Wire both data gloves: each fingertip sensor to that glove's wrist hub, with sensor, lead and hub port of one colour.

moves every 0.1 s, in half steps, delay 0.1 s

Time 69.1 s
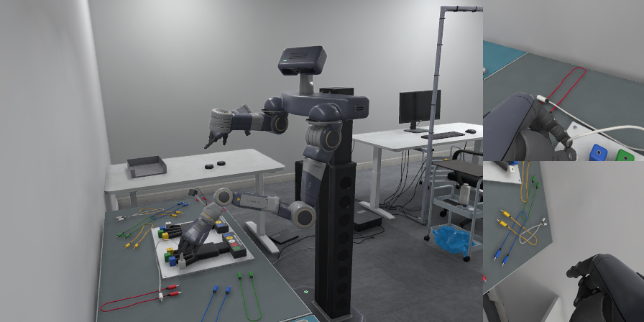C514 R458591704461577551421500438072t515488623i515606624m506543574r490540566l479539560e474548628 L439649533451586518535501594000t515463625i516446626m506456568r490460560l479460554e549629556

L507526499502500496500t502482493i503516493m500500497r500499498
L506528500t501480493i502518493m500499498r500499498l500499499
L506530500i501519492m500499498l500499499
Lt499480492i500521490r499499499
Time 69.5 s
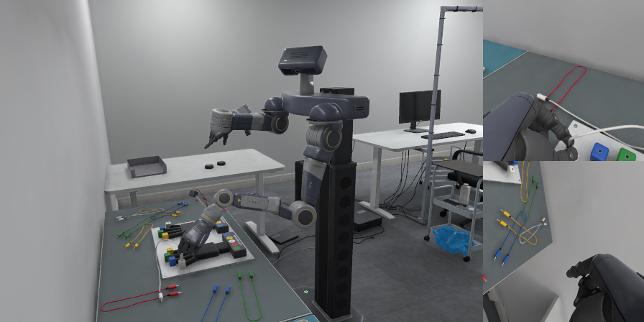C514 R459591705461577550421500438072t515488623i515606624m506543574r490540566l479539560e474548628 L439650533451586518535500594000t518462624i520446626m506456564r490459557l479460552e549629556

L506528500t500480492i500523489r499498499l500499499
L507524502t502478491i504524489
hold
hold
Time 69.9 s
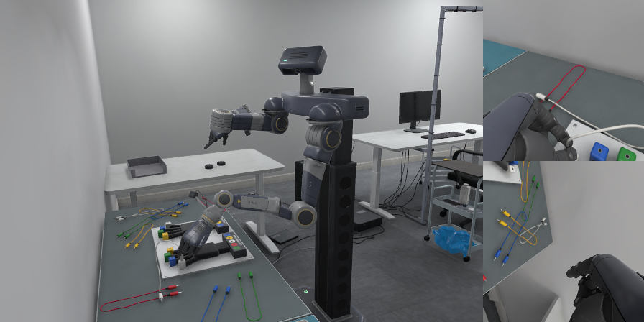C514 R458591704461577550421500438072t515488623i515606624m506543574r490540566l479539560e474548627 L439651533451585518535501594000t516462624i517447626m506455563r490457556l478458551e549629556

L504514502
L503506503500500497500
L503500503
L501496501500500500500
L501496501
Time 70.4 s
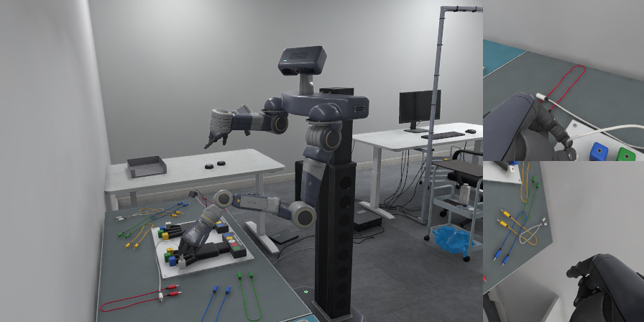C514 R458591704461577551421500438072t515488623i515606624m506543574r490540566l479539560e474548627 L439651533452586518535500594000t515462624i517446626m506455563r490457556l478458551e549629556

Lt503480492i504520491
L503496500t502487496i503514495
Lt502489497i502512496
hold
hold
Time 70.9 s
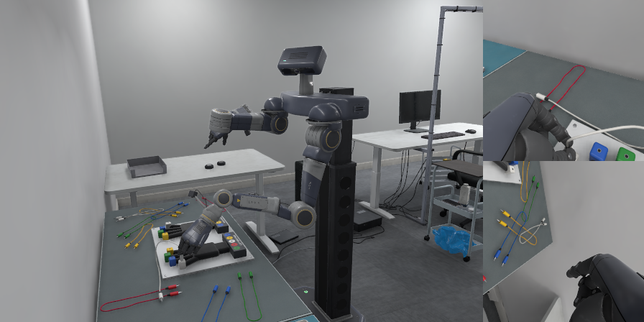C514 R458591704461577551421500438072t515488623i515606624m506543574r490540566l479539560e474548628 L439651533452586518535500594000t514462624i517446626m506455563r490457556l478458551e549629556

hold
R503496503500502500500
R501490510500506503500e500506503
R501484516500508506500e494512505
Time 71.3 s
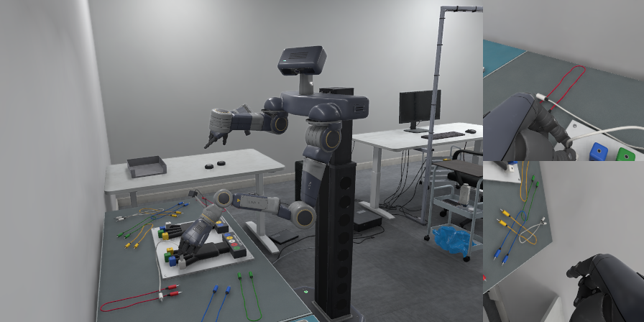C514 R458590705461577551421500439072t515488623i515606624m506543574r490540566l479539560e474548628 L439650533452586518535500594000t514463625i516446626m506455563r490457556l478458551e549629556

R500478521500512506500e494516505
R500470527498516507500e492516509
R498464531498518510500e488524513
R500458533499520511500e488530516
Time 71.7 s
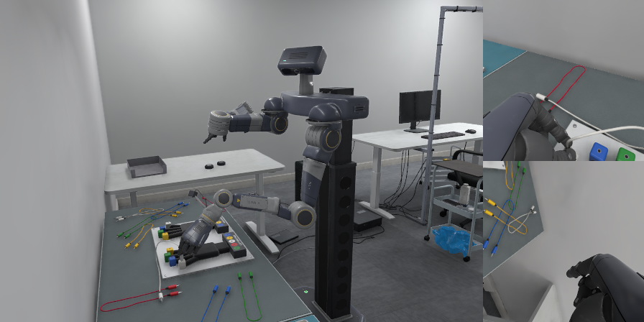C514 R458586709462576554416496446072t515488623i515606624m506543574r490540566l479539560e472551630 L439650533452586518535500594000t514463625i516446626m506455563r490457556l478458551e549629556

R498452534501520513500e488530516
R498446534499522514500e486534520
R498438531499524517500e487538525
R498434528499524520500e487542528
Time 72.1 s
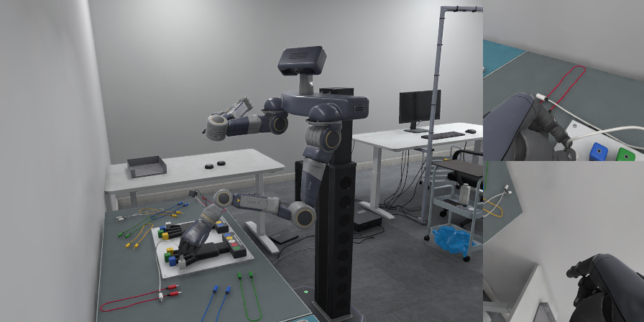C514 R457575716465573559409488460072t515488623i515606624m506543574r490540566l479539560e468557635 L439650533452586518535500594000t514463625i516446626m506455563r490457556l478458551e549629556

R496432522497522521500e487544533
R495430515497520521500e488546538
R494430508497518521500e489548542
R489432499496516520500e491550543
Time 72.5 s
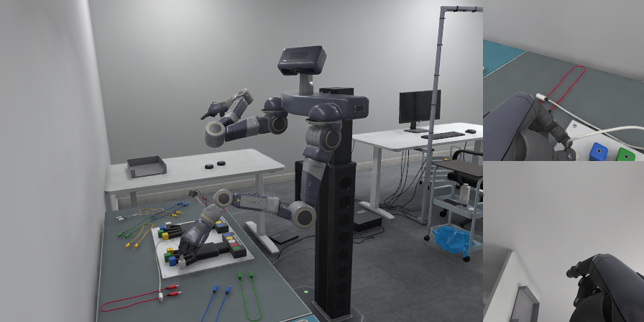C514 R455558722464568564407471478072t515488623i515606624m506543574r490540566l479539560e465566643 L439650533452586518535500594000t514463625i516446626m506455563r490457556l478458551e549629556

R485436489496514520500e495554548
R480444478495512518500e500556554
R475452469493508517500e501556552
R471464462494506514500e507554556
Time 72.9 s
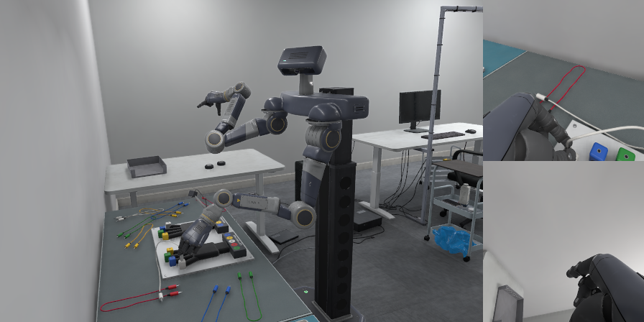C514 R451545718462565566410459489072t515488623i515606624m506543574r490540566l479539560e464577654 L439650533452586518535500594000t514463625i516446626m506455563r490457556l478458551e549629556

R467474454497502508500e509552561
R466484453504498504500e513550566
R466492453517490498500e517546570
R470498457532482490500e522538582
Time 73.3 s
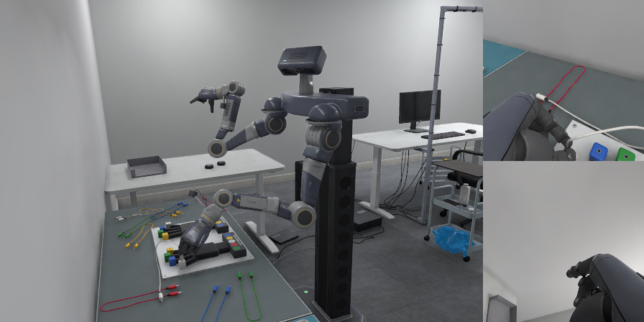C514 R443540708460562567411455489072t515488623i515606624m506543574r490540566l479539560e466587668 L439650533452586518535500594000t514463625i516446626m506455563r490457556l478458551e549629556

R476500465549474483500e526528595
R484500474562468479500e530518602
R491500484561468481500e535510603
R493504493550472484500e543504599
